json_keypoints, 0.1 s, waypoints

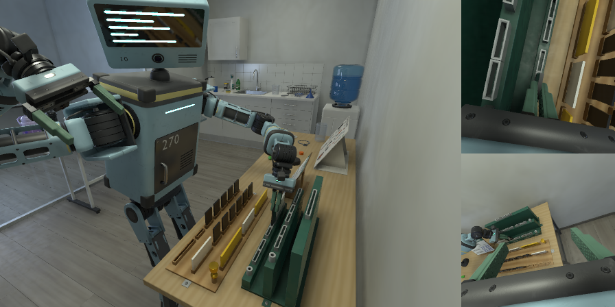R 222 -402 519, 74 18 -64, 1 -97 -25, 110. L 484 38 111, -1 -37 -93, -100 0 1, 5. Base. Camera 660 -675 632, -42 82 -38, 89 45 -1
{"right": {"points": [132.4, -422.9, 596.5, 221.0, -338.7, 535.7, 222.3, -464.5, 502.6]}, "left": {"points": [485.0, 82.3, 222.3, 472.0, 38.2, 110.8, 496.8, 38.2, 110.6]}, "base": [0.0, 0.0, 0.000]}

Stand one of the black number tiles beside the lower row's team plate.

{"right": {"points": [132.5, -423.0, 596.4, 221.2, -338.9, 535.6, 222.4, -464.7, 502.5]}, "left": {"points": [484.9, 82.4, 218.9, 474.4, 38.3, 107.3, 494.4, 38.2, 107.2]}, "base": [-0.5, 0.3, 0.000]}
